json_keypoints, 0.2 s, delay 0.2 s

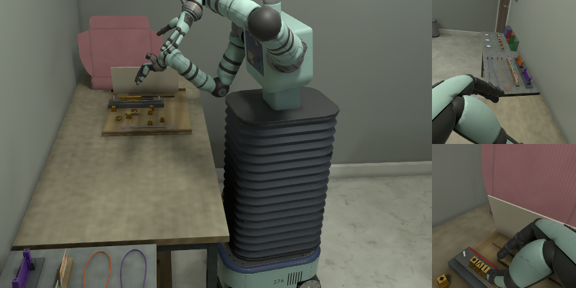R 503 -326 133, 63 6 -78, 9 -100 0, 9, tips 13 24 104, 13 55 105, 6 36 57. L 485 236 457, 76 -17 -63, -2 -97 24, 81, tips 13 10 103, 18 -89 104, 3 -89 105. Base. Camera 718 1663 860, -24 -85 -46, -96 26 2
{"right": {"points": [427.5, -333.1, 226.2, 501.3, -311.5, 132.9, 504.0, -340.6, 132.9], "thumb": [12.8, 24.0, 104.4], "index": [13.0, 55.2, 105.3], "middle": [5.9, 36.5, 57.4]}, "left": {"points": [393.4, 256.0, 532.3, 483.8, 186.8, 469.3, 485.6, 284.4, 445.0], "thumb": [12.7, 10.3, 103.3], "index": [17.8, -89.0, 104.3], "middle": [3.4, -89.5, 105.3]}, "base": [0.0, 0.0, 0.000]}

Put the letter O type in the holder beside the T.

{"right": {"points": [476.8, -325.4, 239.3, 517.6, -267.7, 141.1, 537.4, -289.2, 141.1], "thumb": [12.9, 23.8, 104.4], "index": [12.9, 54.9, 105.3], "middle": [4.9, 35.0, 60.9]}, "left": {"points": [392.8, 255.0, 533.1, 483.2, 185.9, 470.0, 485.1, 283.5, 445.8]}}
